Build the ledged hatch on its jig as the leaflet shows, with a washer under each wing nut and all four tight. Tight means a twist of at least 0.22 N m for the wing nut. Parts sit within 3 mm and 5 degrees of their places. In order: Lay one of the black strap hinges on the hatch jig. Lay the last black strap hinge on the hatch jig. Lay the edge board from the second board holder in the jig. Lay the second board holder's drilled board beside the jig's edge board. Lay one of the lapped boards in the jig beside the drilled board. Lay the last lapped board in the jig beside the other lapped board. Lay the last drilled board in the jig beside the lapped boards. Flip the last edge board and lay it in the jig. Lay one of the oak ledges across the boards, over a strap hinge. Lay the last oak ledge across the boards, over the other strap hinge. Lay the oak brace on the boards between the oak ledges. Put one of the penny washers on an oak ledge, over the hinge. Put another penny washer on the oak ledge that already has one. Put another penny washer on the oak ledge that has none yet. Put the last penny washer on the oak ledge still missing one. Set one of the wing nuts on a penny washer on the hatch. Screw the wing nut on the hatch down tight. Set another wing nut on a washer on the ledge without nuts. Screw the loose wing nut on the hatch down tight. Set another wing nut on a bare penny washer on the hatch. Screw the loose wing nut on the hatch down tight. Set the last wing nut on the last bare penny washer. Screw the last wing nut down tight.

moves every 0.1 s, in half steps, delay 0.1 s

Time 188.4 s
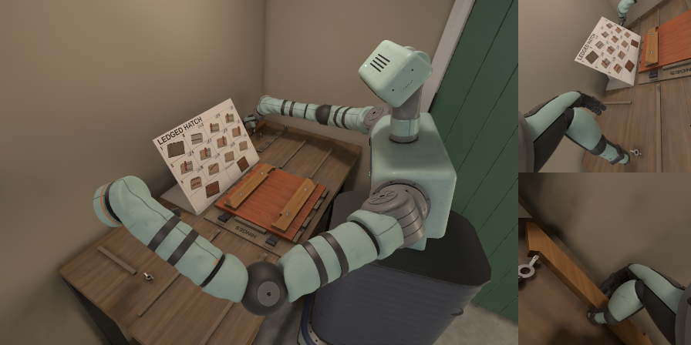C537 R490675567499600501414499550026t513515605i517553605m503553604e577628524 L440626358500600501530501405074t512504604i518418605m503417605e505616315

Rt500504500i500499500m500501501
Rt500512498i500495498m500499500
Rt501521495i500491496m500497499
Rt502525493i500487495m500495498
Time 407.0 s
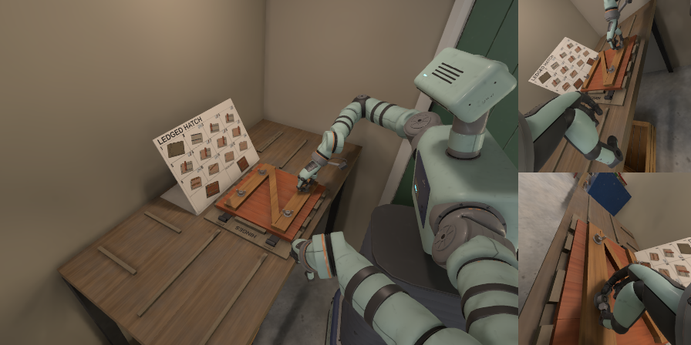C537 R547666441500600500408500460003t505527590i516548591m505538552e610613513 L529648347500600500538500408027t513488591i513433591m506463562e570585263

Rt517520486
hold
R502498502500500500500
hold
hold
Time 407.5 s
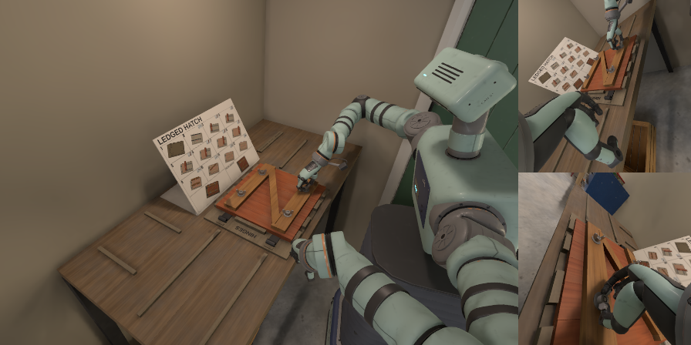C537 R547666441500600500408499460003t505527590i516548592m505538552e610613513 L529648348500600500538500408027t513488591i513433591m506463562e570585263

hold
R502498500500500500500
hold
hold
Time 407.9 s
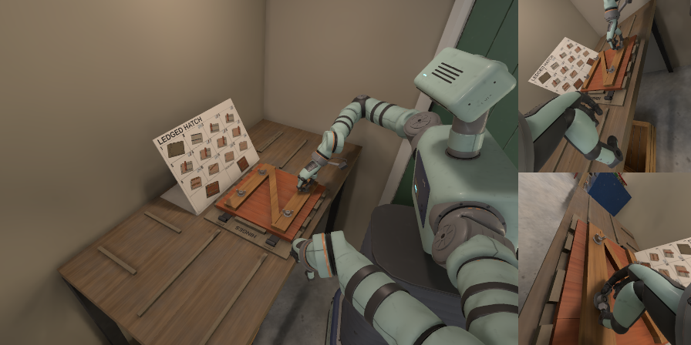C537 R547666441500600500409500458003t505527591i516548592m505538552e610613513 L530648348500600500538500408027t513488591i513433591m506463562e570585263

hold
R504500503500496500500t513516491i502488493
R505502505500482500500t504505498i500496498
R505502507502472500500t500499500i501500500
R503502506502468500500t500498500i500501500
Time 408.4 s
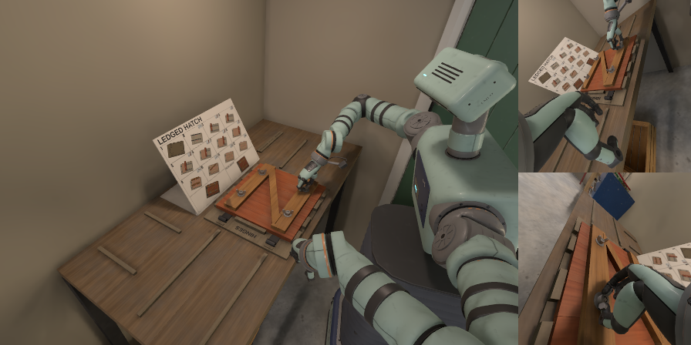C537 R547666441500600499413500451003t505527590i515549592m505538552e610612513 L529648348500600500538500408027t513488591i513433591m506463562e570585263

R503502504500466500500t500497500i500502500
R501500504500468500500t500499500i500501500
R502500502500480500500t500496500i500504500m500500501
Rt504492501i499511500m500499504
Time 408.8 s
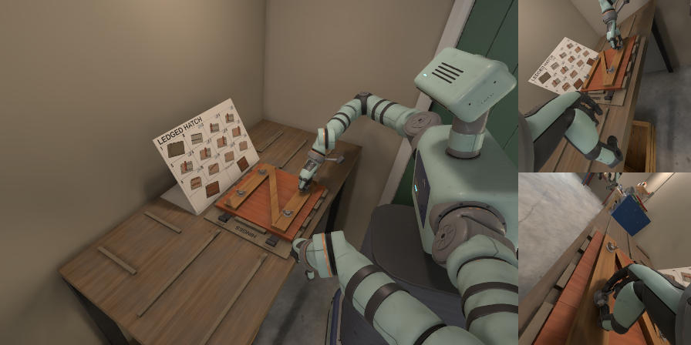C537 R547666442500600500428500431007t505525590i516551592m506538552e611610513 L530648348500600500538500408027t513488591i513433591m506463562e570585263

R502500500500498500500t506488500i498518499m500498507
Rt505489501i497519498
Rt505494499i498509499m499500510
Rt503498500i499500500
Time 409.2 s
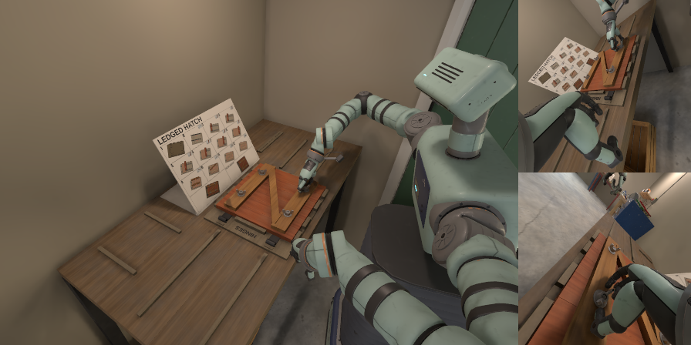C537 R547666442500600500430500428022t509516591i515564592m506536556e611610513 L530648348500600500538500408027t513488591i513433591m506463562e570585263

Rm499502508
Rt501500500m500502506
R502496498
R503484496
